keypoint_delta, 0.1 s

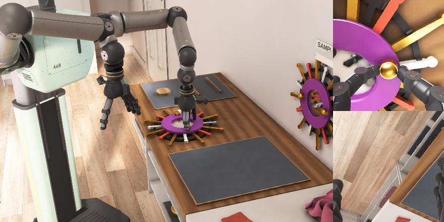R -194 671 1358, 0 100 0, 63 0 77, 126, tips 0 -75 145, 23 74 147, 0 74 147, -23 74 147. L 53 889 1694, 0 100 0, -17 0 -99, 20, tips 0 20 144, 23 -77 145, 0 -18 146, -23 -78 145. Base. Camera 939, -2 43 90, 100 4 0

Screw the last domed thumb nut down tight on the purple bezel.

R500500500501500500501500500 L501500500490500520507500481t500473488i500500500m500540475r500500500
